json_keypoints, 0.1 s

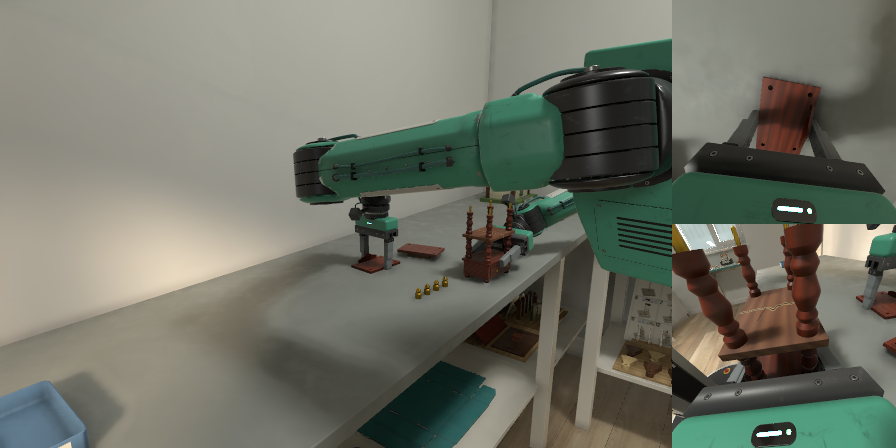R 467 -73 44, -17 95 -26, 98 17 0, 72. L 680 100 12, 0 0 -100, 99 17 0, 71. Base. Camera -189 743 371, 83 -50 -23, -52 -85 -3
{"right": {"points": [486.8, -186.9, 76.0, 421.6, -80.9, 44.1, 512.0, -64.9, 44.3]}, "left": {"points": [679.8, 99.5, 132.2, 724.3, 107.8, 12.1, 634.9, 92.3, 12.2]}, "base": [0.0, 0.0, 0.000]}

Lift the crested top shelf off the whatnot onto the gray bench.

{"right": {"points": [486.5, -187.6, 71.3, 426.2, -80.4, 40.5, 506.6, -66.2, 40.6]}, "left": {"points": [679.7, 99.0, 130.1, 719.4, 106.4, 10.1, 639.5, 92.6, 10.2]}, "base": [0.1, 0.0, 0.000]}
